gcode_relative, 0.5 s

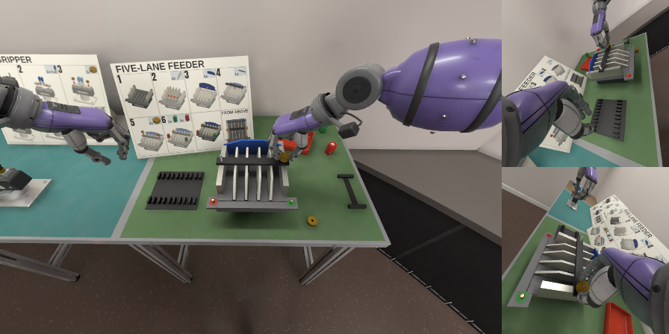R 498 -88 149, 0 -1 -100, 37 93 -1, 18, tips 14 30 124, 24 63 125, 6 61 125, -10 41 61. L 450 305 197, 0 0 -100, -64 77 0, 16, tips 15 -32 124, 24 -62 125, 6 -62 125, -10 -41 65. Base. Head 0 50. Camera 158 0 505, 64 0 -76, 0 -100 0

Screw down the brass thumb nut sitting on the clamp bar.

T1 G91 G1 X-0.4 Y0.7 Z0.0 A-0.2 B-0.3 C-38.9 S3.0
T1 M100 (thumb) 1.4 0.0 -0.7
T1 M100 (index) -0.7 -0.2 -1.0
T1 M100 (ring) 0.0 1.3 -4.3
T2 G91 G1 X0.0 Y0.0 Z0.0 A0.0 B0.0 C0.0 S15.9
